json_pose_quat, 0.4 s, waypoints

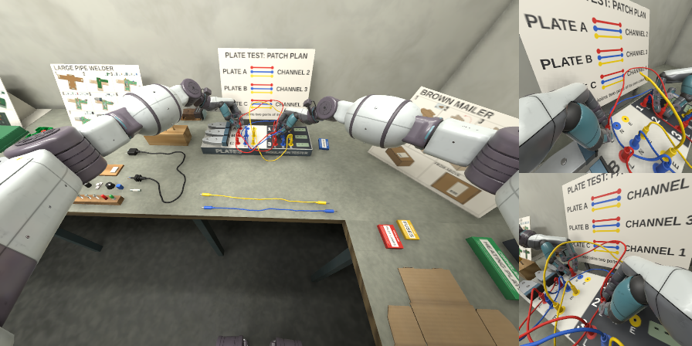R 880 -51 849, -19 63 -75, 97 25 -4, 0, tips 20 45 153, 25 70 154, 9 56 79. L 935 133 850, -25 -54 -81, -92 40 2, 0, tips 22 -45 153, 24 -70 155, 9 -55 79. Base. Camera 223 3 1352, 63 3 -78, 4 -100 0
{"right": {"position": [0.880, -0.051, 0.849], "rotation": [0.288, -0.578, -0.737, -0.201], "gripper": 0.000, "thumb": [0.020, 0.045, 0.153], "index": [0.025, 0.070, 0.154], "middle": [0.009, 0.056, 0.079]}, "left": {"position": [0.935, 0.133, 0.850], "rotation": [0.265, 0.522, -0.794, 0.164], "gripper": 0.000, "thumb": [0.022, -0.045, 0.153], "index": [0.024, -0.070, 0.155], "middle": [0.009, -0.055, 0.079]}, "base": [0.000, 0.000, 0.000]}

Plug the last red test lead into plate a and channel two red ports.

{"right": {"position": [0.880, -0.052, 0.852], "rotation": [0.288, -0.578, -0.737, -0.202], "thumb": [0.023, 0.064, 0.147], "index": [0.027, 0.052, 0.147], "middle": [0.009, 0.055, 0.081]}, "left": {"position": [0.935, 0.133, 0.853], "rotation": [0.265, 0.521, -0.794, 0.165], "thumb": [0.023, -0.054, 0.150], "index": [0.025, -0.062, 0.152], "middle": [0.009, -0.056, 0.079]}}
